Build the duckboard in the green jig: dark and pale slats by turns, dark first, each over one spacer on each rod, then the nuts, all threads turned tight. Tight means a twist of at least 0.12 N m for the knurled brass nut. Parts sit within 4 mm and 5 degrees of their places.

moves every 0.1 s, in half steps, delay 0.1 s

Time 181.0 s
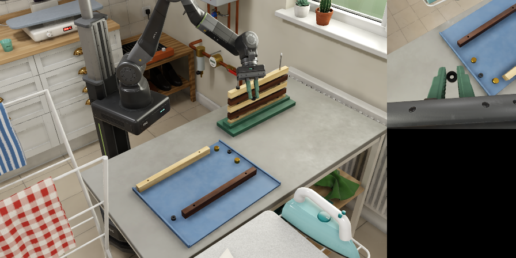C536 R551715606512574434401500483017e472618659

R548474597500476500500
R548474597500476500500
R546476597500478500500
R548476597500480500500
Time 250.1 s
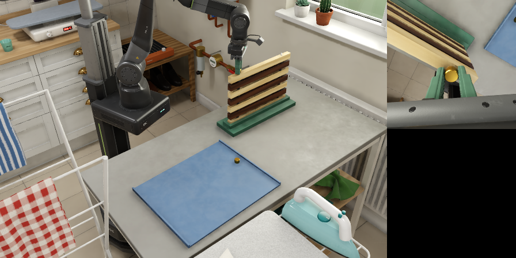C536 R536706641500600500469500405021e454609662

R498498498500612500500
R498498500500612500500
R496498501500612500500
R496498501500612500500
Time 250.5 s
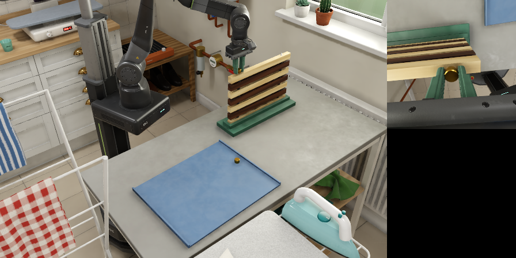C536 R536706641500600500414500449021e454609662

R498498498500612500500
R498498498500612500500
R498498500500612500500
R496498501500612500500
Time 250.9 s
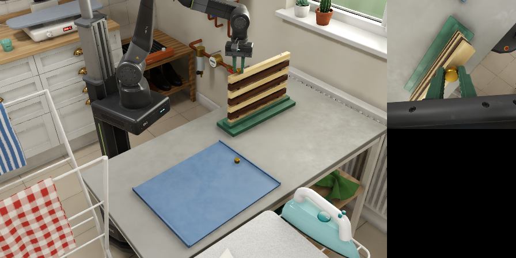C536 R536706641500600500405500530021e454609662

R496498501500612500500
R498498498500612500500
R498498498500612500500
R498498498500612500500
